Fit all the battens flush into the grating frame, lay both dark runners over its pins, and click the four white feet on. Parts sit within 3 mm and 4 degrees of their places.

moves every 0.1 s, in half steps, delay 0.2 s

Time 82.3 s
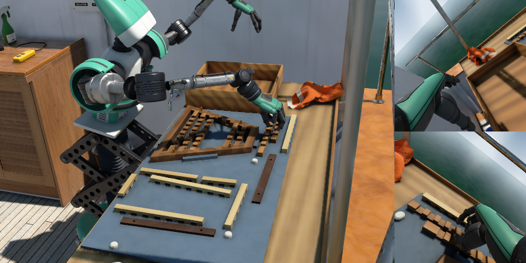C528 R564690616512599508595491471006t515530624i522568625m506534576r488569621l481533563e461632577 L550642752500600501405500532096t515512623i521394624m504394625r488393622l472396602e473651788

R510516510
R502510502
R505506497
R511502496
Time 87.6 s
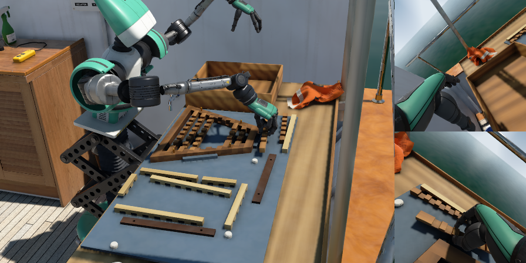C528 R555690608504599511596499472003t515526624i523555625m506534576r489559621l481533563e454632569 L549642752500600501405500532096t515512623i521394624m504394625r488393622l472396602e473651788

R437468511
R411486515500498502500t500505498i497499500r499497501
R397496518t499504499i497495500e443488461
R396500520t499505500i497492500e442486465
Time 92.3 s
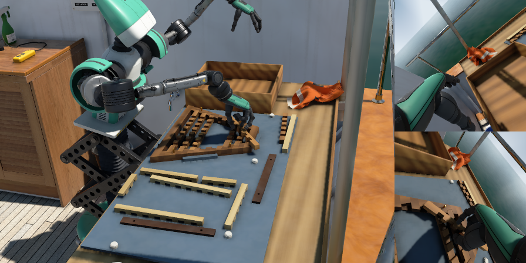C528 R529687609497600494594505535006t515530624i521568625m506534576r487569621l481533563e437631556 L550642752500600501405500532096t515512623i521394624m504394625r488393622l472396602e472651788

Ri499503502
Ri499504502
R502504500i500506502
R506504501i501507501
R509506502i502507500
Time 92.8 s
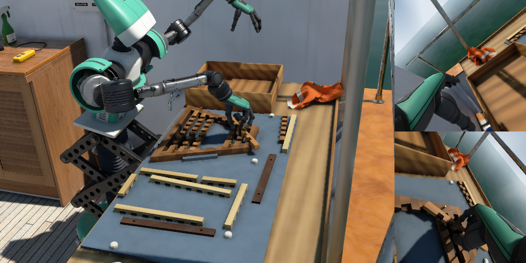C528 R529687609498600494594504535005t515530624i520567626m506534576r487569621l481533563e437631556 L549642752500600501405500532096t515512623i521394624m504394625r488393622l472396602e472651788

R509504502i502502498
R507502503i501498498
R505502503i500493497
R504504501i499494499
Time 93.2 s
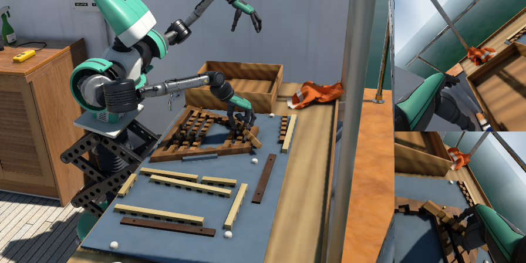C528 R531688610497600494594505535009t515530624i522574626m506534576r487569621l481533563e438631557 L550642752500600501405500532096t515512623i521394624m504394625r488393622l472396602e473651788

R504506501i499497501
R502508500
R502506500i499500502
R507502503
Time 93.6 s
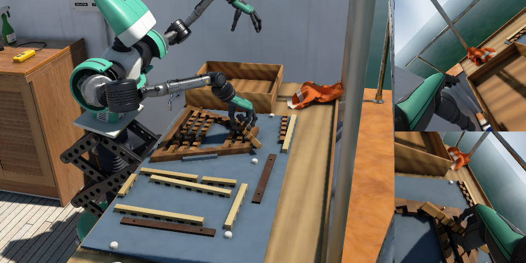C528 R532689610497600494594505535006t515530624i521569625m506534576r487569621l481533563e439632557 L550642752500600501405500532096t515512623i521394624m504394625r488393622l472396602e472651788

R511494504i500499500
R511486504
R507480503i500500499
R502474502e503486504
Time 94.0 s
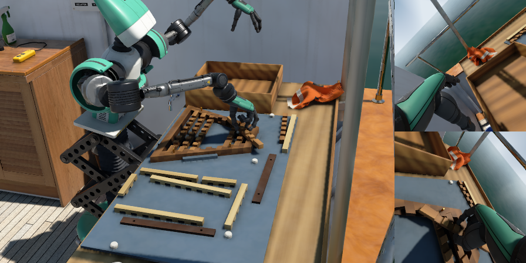C528 R533689610497600494594505535006t515530624i521568626m506534576r487569621l481533563e441631558 L550642752500600501405500532096t515512623i521394624m504394625r488393622l472396602e472651788

R500472500e496484503
R498482500
hold
hold
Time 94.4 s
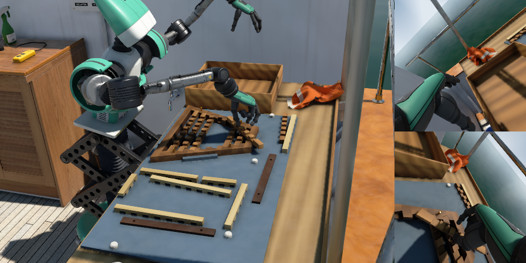C528 R534684611497600494594505535006t515530624i521568625m506534576r487569621l481533563e441629559 L549642752500600501405500532096t515512623i521394624m504394625r488393622l472396602e472651788

hold
hold
R500500498506496501500
R499502496513494501500
R499502496516494501500
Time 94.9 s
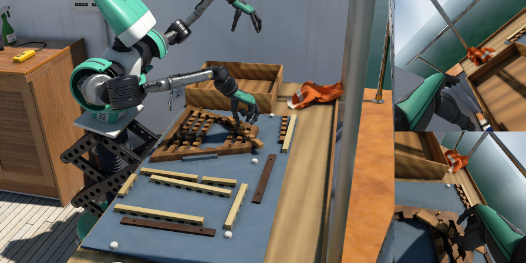C528 R534684611497600496593504536006t515530624i521568625m506534576r487569621l481533563e440630559 L549642752500600501405500532096t515512623i521394624m504394625r488393622l472396602e472651788

R497502496518494500500
R497504496516494501500
R498510498513494501500
R500518498
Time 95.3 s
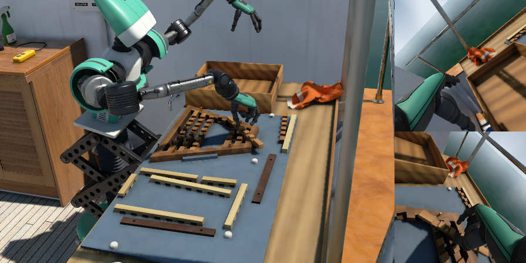C528 R533684610496600508591500541006t515530624i521568625m506534576r487569621l481533563e438634556 L550642752500600501405500532096t515512623i521394624m504394625r488393622l472396602e472651788

R500524500502498502500
R498526500
R498524500
R500514500
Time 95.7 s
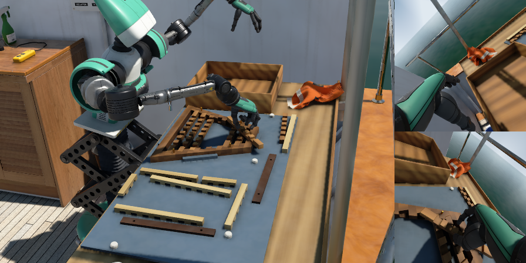C528 R533689610495599511591500542006t515530624i521568625m506534576r487569621l481533563e439637556 L550642752500600501405500532096t515512623i521394624m504394625r488393622l472396602e472651788

R500506500
hold
hold
Rt500502500i500493500r500492500
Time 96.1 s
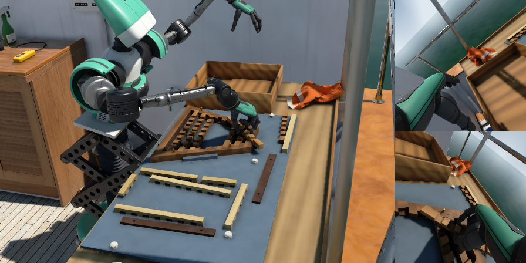C528 R533691610495599511591500542006t515530624i521568625m506534576r487569621l481533563e439638556 L550642752500600501405500532096t515512623i521394624m504394625r488393622l472396602e472651788

Ri500492500
hold
hold
Rt499503500i500496499
Rt499505500i501495499
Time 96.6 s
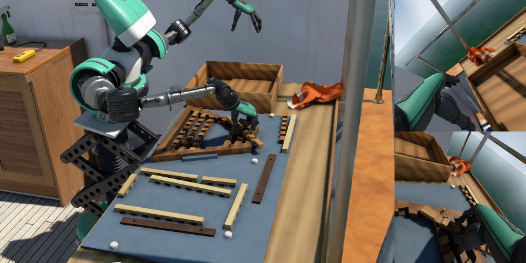C528 R533691610495599511591500542002t515531624i521562626m506534576r487562621l481533563e439638556 L550642752500600501405500532096t515512623i521394624m504394625r488393622l472396602e472651788

Rt499506499i501494499
Rt500507499
Rt500508498i499494498r501500500
Rt500509497
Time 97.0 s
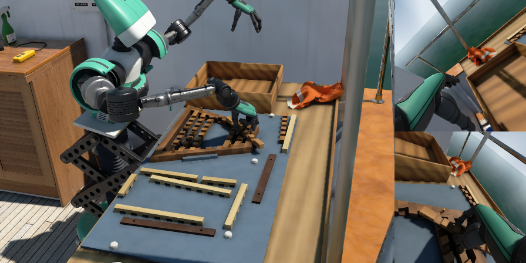C528 R533691610495599511591500542001t515532625i522561626m506534576r487562621l481533563e439638556 L549642752500600501405500532096t515512623i521394624m504394625r488393622l472396602e472651788

hold
hold
R500484500
R498470500
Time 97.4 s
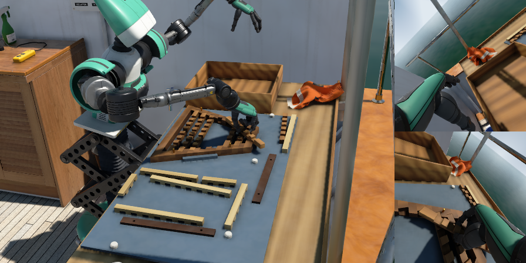C528 R533691610495599511591500542000t514532624i521561626m506534576r488563622l481533563e439638556 L550642752500600501405500532096t515512623i521394624m504394625r488393622l472396602e472651788

R492466502502506500500e489480498
R480472504500514500500
R469482507500524500500
R459494509500532500500
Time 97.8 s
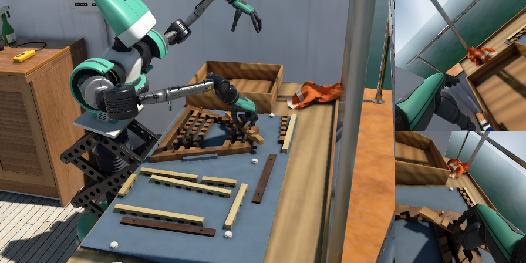C528 R532685611496599511593500538000t514533624i521561626m506534576r488563622l481533563e437634555 L550642752500600501405500532096t515512623i521394624m504394625r488393622l472396602e472651788

R453496512500536500500
R453498510500536500500
R453498510500536502500
R453498512500536502500e479484496
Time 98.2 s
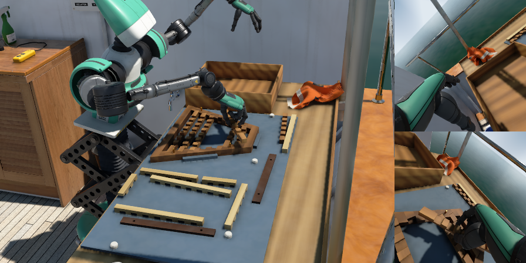C528 R522685613499599512599500514000t514533624i521561626m506534576r488563622l481533563e429631553 L549642752500600501405500532096t515512623i521394624m504394625r488393622l472396602e472651788

R453498512500538500500e481482498
R453498510500538500500e485486499
R457500509500534502500e492486502
R463502508500530502500
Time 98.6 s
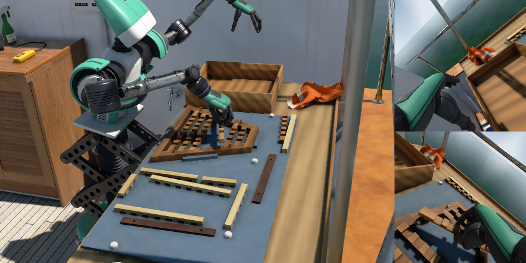C528 R512684615502599512599500486000t514533624i521561626m506534576r488563622l481533563e425628552 L550642752500600501405500532096t515512623i521394624m504394625r488393622l472396602e473651788

R475516507500520502500
R487526505
R494522501500502502500
hold
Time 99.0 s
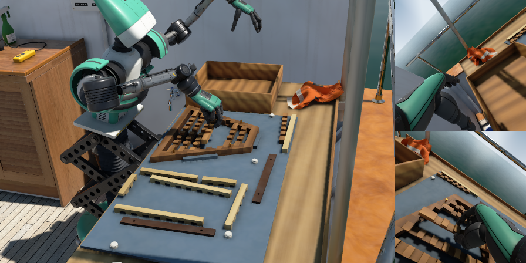C528 R506688616503599512596501471000t514533624i521561626m506534576r488563622l481533563e425628552 L549642752500600501405500532096t515512623i521394624m504394625r488393622l472396602e473651788

hold
hold
R500504500498502498500
R502508500
R502510500496504499500
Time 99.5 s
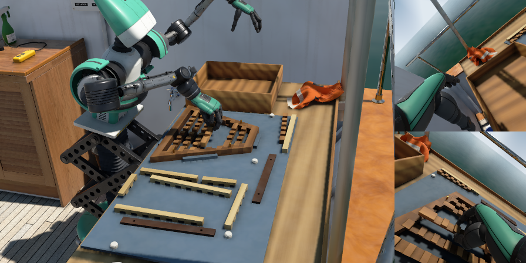C528 R506689616503599512596501471000t514533624i521561626m506534576r488563622l481533563e426628552 L549642752500600501405500532096t515512623i521394624m504394625r488393622l472396602e473651788

R500510500496504499500
R500508500
R500506498
R500504500
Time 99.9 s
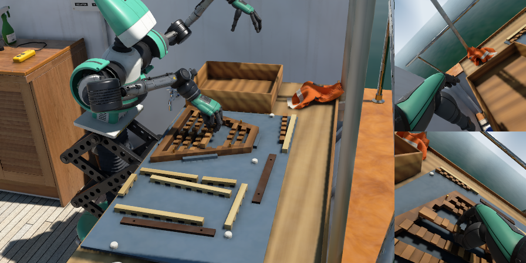C528 R506691616504599509595499468000t514533624i521561626m506534576r488563622l481533563e428628553 L550642752500600501405500532096t515512623i521394624m504394625r488393622l472396602e473651788

R500502502
R499500504
R498500502
R498502498
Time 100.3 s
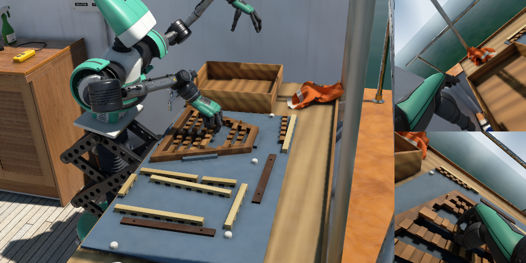C528 R507692616504599509595499468000t514533624i521561626m506534576r488563622l481533563e428628553 L549642752500600501405500532096t515512623i521394624m504394625r488393622l472396602e473651788

hold
R500502498
R500502500
hold
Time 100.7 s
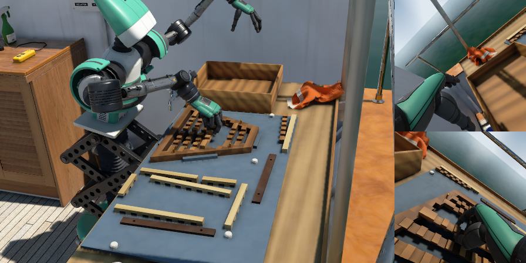C528 R506693616504599509595499468000t514533624i521561626m506534576r488563622l481533563e428629553 L549642752500600501405500532096t515512623i521394624m504394625r488393622l472396602e473651788

hold
hold
R500504500
R500506500
R498508500
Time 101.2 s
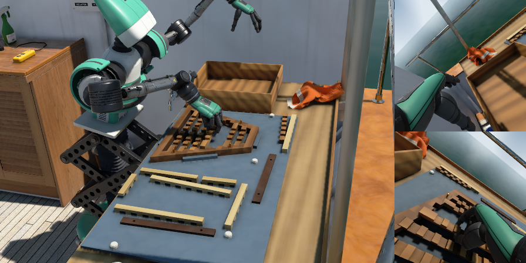C528 R506693616504599509595499468000t514533624i521561626m506534576r488563622l481533563e428629553 L549642752500600501405500532096t515512623i521394624m504394625r488393622l472396602e473651788

R498508500
hold
hold
hold
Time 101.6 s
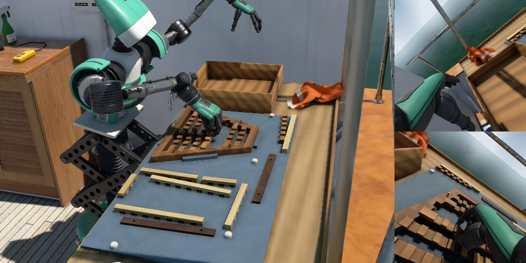C528 R506695616504599509595499468000t514533624i521561626m506534576r488563622l481533563e428630552 L550642752500600501405500532096t515512623i521394624m504394625r488393622l472396602e473651788

Rt501495500i500510500r500508500
Rt502493500i500510499r500513500
Rt503491500i499510499r500513499
Rt501497500i500504500r500501500
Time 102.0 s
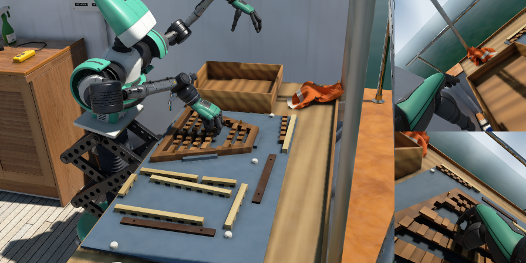C528 R506695616504599509595499468007t515530624i521568625m506534576r488570622l481533563e428630552 L550642752500600501405500532096t515512623i521394624m504394625r488393622l472396602e473651788

Rt499500501i500499501r500495500
Rt498502501i500496501r500493500
Rt497503501i500496500
Rt497504501
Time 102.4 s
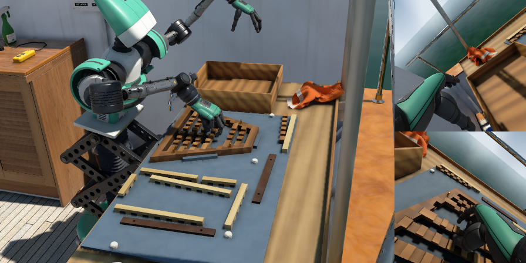C528 R506695616504599509595499468008t515529625i521570626m506534576r488570622l481533563e428630552 L550642752500600501405500532096t515512623i521394624m504394625r488393622l472396602e473651788

Rt500501500
hold
Rt502499499i500501500r500501500
hold
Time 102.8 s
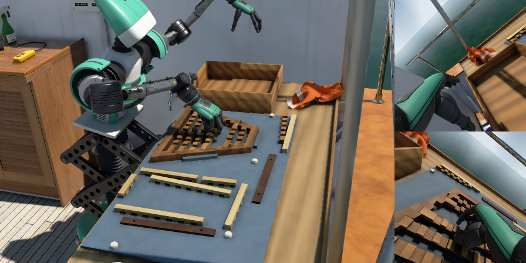C528 R506695616504599509595499468005t514531625i521568625m506534576r488568621l481533563e428630553 L550642752500600501405500532096t515512623i521394624m504394625r488393622l472396602e473651788

R500498500
R500486500
R502472502
R519460502e504478507
R538456504500498500500
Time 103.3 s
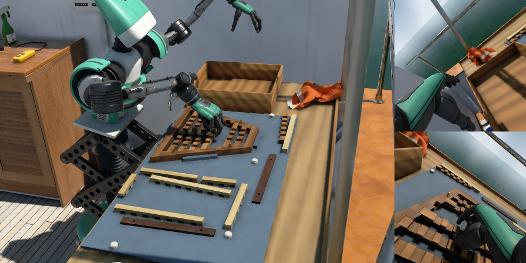C528 R506693616504599509595499468006t515531624i521569625m506534576r488569621l481533563e428629553 L550642752500600501405500532096t515512623i521394624m504394625r488393622l472396602e473651788

R565470509500496500500
R588492512500496500500
R599500512500494500500e567498539
R601502512500494500500e564498542
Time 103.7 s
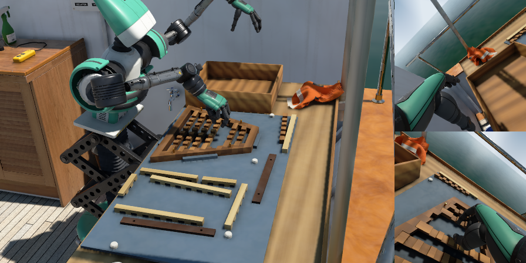C528 R517686617504599509595499470006t515531624i521569625m506534576r488569621l481533563e436625558 L549642752500600501405500532096t515512623i521394624m504394625r488393622l472396602e472651788

R599500512502494498500e562502544
R599500512502494498500
R601498511500494498500
R601502511500496498500
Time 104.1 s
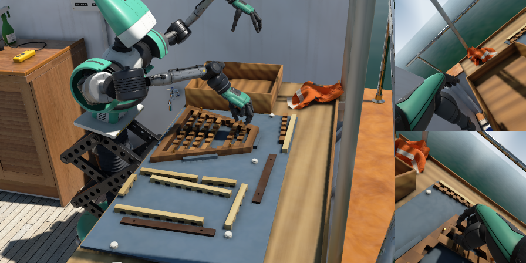C528 R538686620503599510597500474006t515531624i521569625m506534576r488569621l481533563e450626567 L550642752500600501405500532096t515512623i521394624m504394625r488393622l472396602e472651788

R601502513500496498500
R599500512500494498500e557526568
R588504510e551526569
R575510509500496498500e543528567
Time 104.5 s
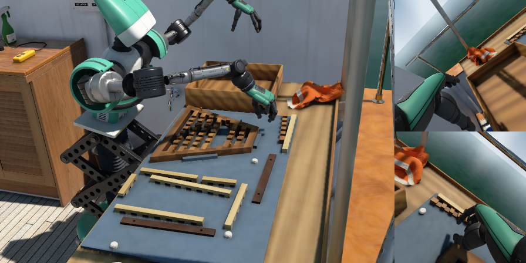C528 R560686623502599511598500478006t515531624i521569625m506534576r488569621l481533563e463631580 L550642752500600501405500532096t515512623i521394624m504394625r488393622l472396602e472651788

R548524506
R523528503
R508520498
R502506498
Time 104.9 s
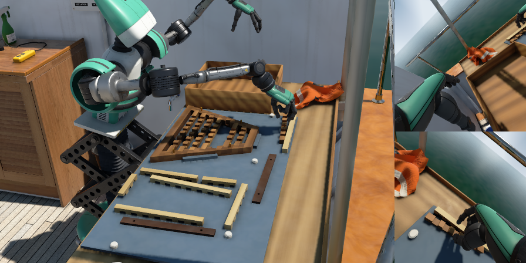C528 R573689625502599511598501481006t515531624i521569625m506534576r488569621l481533563e470637591 L550642752500600501405500532096t515512623i521394624m504394625r488393622l472396602e473651788

hold
hold
R498502500503500504500
R496504499506500507500
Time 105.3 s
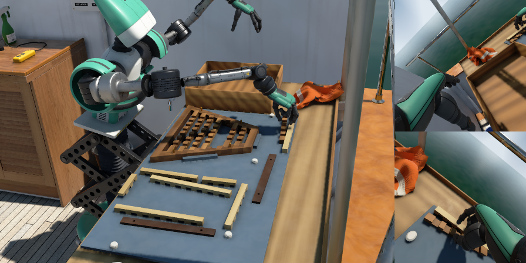C528 R574691625502599511598500481006t515531624i521569625m506534576r488569621l481533563e470638591 L549642752500600501405500532096t515512623i521394624m504394625r488393622l472396602e473651788

R494506499506500509500
R494504499506500511500
R494504499506500509500
R494504499506502507500
